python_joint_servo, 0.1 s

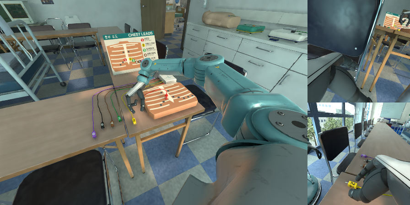R joints 101 56 -97 67 -39 80 130, 533 -302 781, -50 26 -83, 47 88 0, 13, tips 15 27 124, 15 67 125, 6 43 74. L joints -34 41 -29 114 23 13 46, 208 114 569, 6 -82 -56, -100 -7 -1, 96, tips 15 12 123, 21 -106 124, 4 -106 125. Torso joints 130. Base. Head -48 42. Camera 209 -62 1186, 50 -55 -67, -74 -67 0
right.servo_j([1.756, 0.978, -1.688, 1.169, -0.681, 1.389, 2.266])
right.gripper.move(0.013)
right.move_thumb(0.015, 0.027, 0.124)
right.move_index(0.015, 0.067, 0.125)
right.move_middle(0.006, 0.043, 0.074)
left.servo_j([-0.587, 0.722, -0.499, 1.990, 0.400, 0.226, 0.806])
left.gripper.move(0.096)
left.move_thumb(0.015, 0.012, 0.123)
left.move_index(0.021, -0.106, 0.124)
left.move_middle(0.004, -0.106, 0.125)
torso.move(0.130)
base.move(0.000, 0.000, 0.000)
head.move(-0.837, 0.734)

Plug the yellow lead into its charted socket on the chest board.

right.servo_j([1.743, 0.966, -1.687, 1.165, -0.683, 1.370, 2.258])
right.gripper.move(0.014)
right.move_thumb(0.016, 0.026, 0.124)
right.move_index(0.015, 0.066, 0.125)
right.move_middle(0.006, 0.044, 0.074)
